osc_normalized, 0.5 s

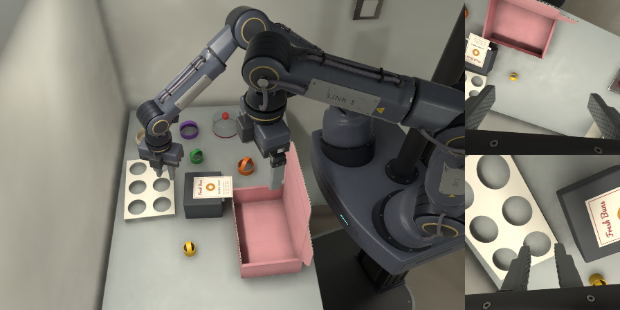R 587 -243 132, 0 0 -100, -80 60 0, 28. L 436 64 476, 0 0 -100, 0 100 0, 110. Base. Camera 657 521 1085, -22 -61 -76, -94 35 -1

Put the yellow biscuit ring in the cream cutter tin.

[-0.004, 0.748, -0.133, 0.005, -0.005, 0.444, 0.50, 0.003, 0.001, -0.004, 0.000, 0.000, 0.000, -1.00, 0.000, 0.000, 0.000]
